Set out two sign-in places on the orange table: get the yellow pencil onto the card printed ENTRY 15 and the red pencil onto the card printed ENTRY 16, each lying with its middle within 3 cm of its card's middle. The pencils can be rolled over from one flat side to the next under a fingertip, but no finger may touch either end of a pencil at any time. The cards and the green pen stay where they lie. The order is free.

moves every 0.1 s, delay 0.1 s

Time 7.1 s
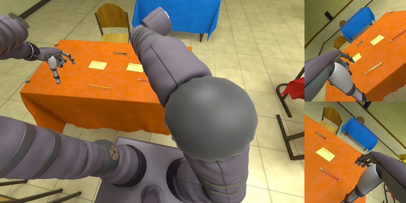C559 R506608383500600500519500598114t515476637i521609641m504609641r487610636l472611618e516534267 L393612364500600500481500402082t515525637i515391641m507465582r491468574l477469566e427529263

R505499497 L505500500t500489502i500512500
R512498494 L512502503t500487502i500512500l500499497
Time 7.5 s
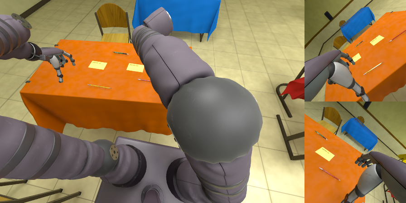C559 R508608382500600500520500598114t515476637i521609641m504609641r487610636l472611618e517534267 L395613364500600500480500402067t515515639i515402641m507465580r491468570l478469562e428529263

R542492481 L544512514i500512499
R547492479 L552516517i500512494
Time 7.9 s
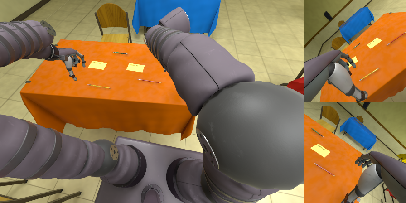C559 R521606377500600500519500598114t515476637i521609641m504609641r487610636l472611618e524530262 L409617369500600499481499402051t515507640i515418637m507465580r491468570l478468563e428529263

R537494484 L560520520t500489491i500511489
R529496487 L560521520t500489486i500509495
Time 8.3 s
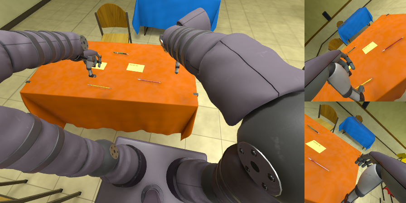C559 R533607373500600500519500598114t515476637i521609641m504609641r487610636l472611618e535529257 L429627376500600499481499402030t516493629i515432623m507465580r491468570l478468563e431531269

L557521518t499498501i500503498r500500499
L553520517t500491500i502513495m500500497r500499497l500499498
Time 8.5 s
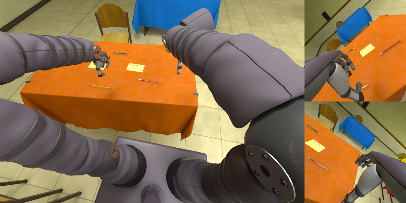C559 R535607372500600500519500598114t515476637i521609641m504609641r487610636l472611618e536529256 L439631380499600499481499402023t515486623i515432622m507465580r491468570l478468563e431531273

L550519515t500496498i501503499m500501500r500500499l500500499
L549520515t501487494i501507498m500500498r500500498l500500498
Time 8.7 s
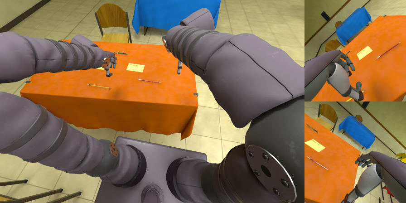C559 R535607372500600500519500598114t515476637i521609641m504609641r487610636l472611618e536529256 L447634383499600499481499402017t515484625i516439620m507465578r491467569l478468561e431532277

L549520515t500505498i499493503m500500502r500501502l500501501
L551522516t500502500i499498502m500500501r500500501
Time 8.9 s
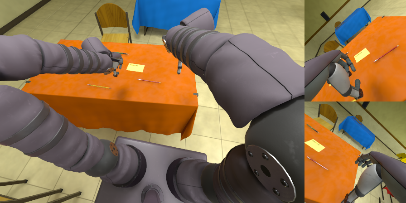C559 R535607372500600500519500598114t515476637i521609641m504609641r487610636l472611618e536529256 L455638385499600499481499402010t516478621i516440620m507465578r491468568l478468561e429533282

L553524517i499494503m500500502r500500502l500500502e485521547
L554527518
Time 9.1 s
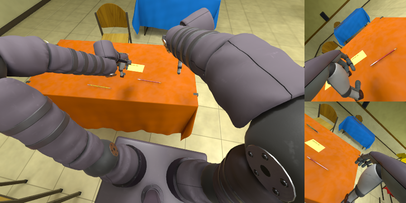C559 R535607372500600500519500598114t515476637i521609641m504609641r487610636l472611618e536529256 L463642388499600499481499402017t515483622i516436622m507465579r491468570l478469562e427535288

L555529519i500498500
L554532518
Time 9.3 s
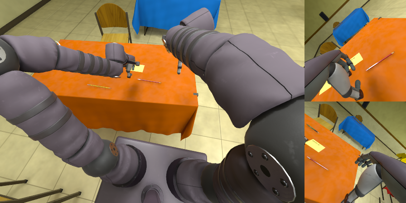C559 R535607372500600500519500598114t515476637i521609641m504609641r487610636l472611618e536529256 L472646391499600499481499402017t515482622i515434623m507465580r491468570l478468563e424539297

L553535518
L547537515
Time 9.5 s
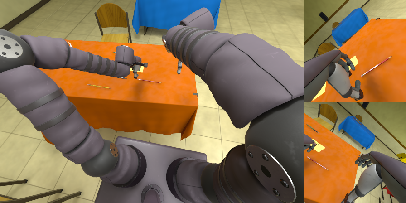C559 R535606372500600500519500598114t515476637i521609641m504609641r487610636l472611618e536529256 L481652394500600499481499402017t515482622i515434622m507465580r491468570l478468563e423544306

L540537513
L529533509
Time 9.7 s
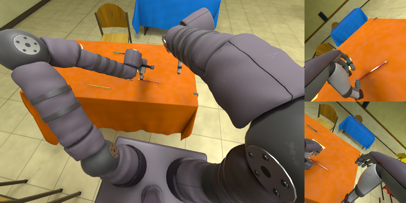C559 R535607372500600500519500598114t515476637i521609641m504609641r487610636l472611618e536529256 L488658397500600499481499402017t515482622i515434622m507465580r491468570l478468563e423551316

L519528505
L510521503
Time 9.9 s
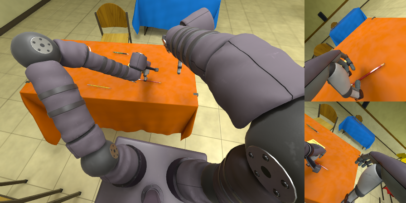C559 R535607372500600500519500598114t515476637i521609641m504609641r487610636l472611618e536529256 L493664399500600500481499402017t515482622i515434622m507465580r491468570l478468563e424557323

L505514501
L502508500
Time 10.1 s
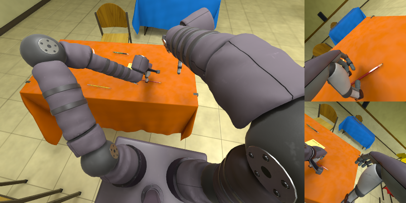C559 R535606372500600500519500598114t515476637i521609641m504609641r487610636l472611618e536529256 L495667399500600500481500402017t515482622i515434622m507465580r491468570l478468563e425560327

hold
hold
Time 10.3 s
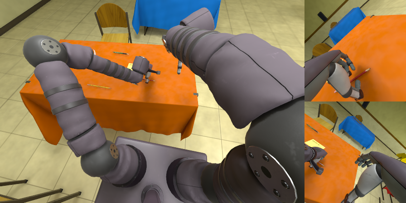C559 R535606372500600500519500598114t515476637i521609641m504609641r487610636l472611618e536529256 L495669400500600500481500402017t515482622i515434622m507465580r491468570l478468563e425562328

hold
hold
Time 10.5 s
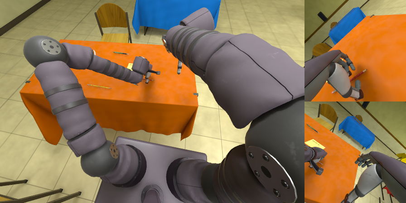C559 R535606372500600500519500598114t515476637i521609641m504609641r487610636l472611618e536529256 L495669400500600500481500402017t515482622i515434622m507465580r491468570l478468563e424562329

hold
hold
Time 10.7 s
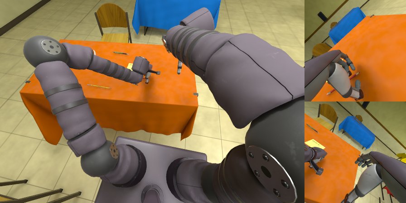C559 R535606372500600500519500598114t515476637i521609641m504609641r487610636l472611618e536529256 L495669400500600500481500402017t515482622i515434622m507465580r491468570l478468563e424562329

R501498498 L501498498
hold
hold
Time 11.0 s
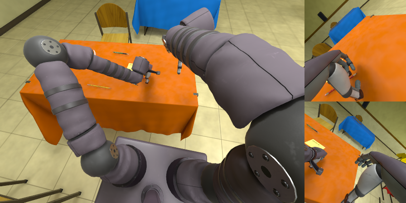C559 R535606372500600500519500598114t515476637i521609641m504609641r487610636l472611618e536529256 L495669399500600500481500402017t515482622i515434622m507465580r491468570l478468563e424562329

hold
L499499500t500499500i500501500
